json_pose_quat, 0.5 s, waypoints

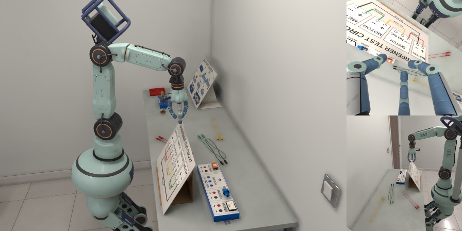R 333 -95 343, 0 0 -100, 0 100 0, 41, tips 0 -50 147, 16 9 147, -15 9 147. Base. Camera 190 -1419 1054, 8 88 -47, 99 -11 -4
{"arm": {"position": [0.333, -0.095, 0.343], "rotation": [0.001, 0.000, -1.000, 0.001], "gripper": 0.041, "thumb": [0.000, -0.050, 0.147], "index": [0.016, 0.009, 0.147], "middle": [-0.015, 0.009, 0.147]}, "base": [0.000, 0.000, 0.000]}

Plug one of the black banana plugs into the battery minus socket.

{"arm": {"position": [0.332, -0.096, 0.343], "rotation": [0.000, 0.000, -1.000, 0.000], "index": [0.015, 0.009, 0.147]}, "base": [0.014, 0.031, 0.018]}
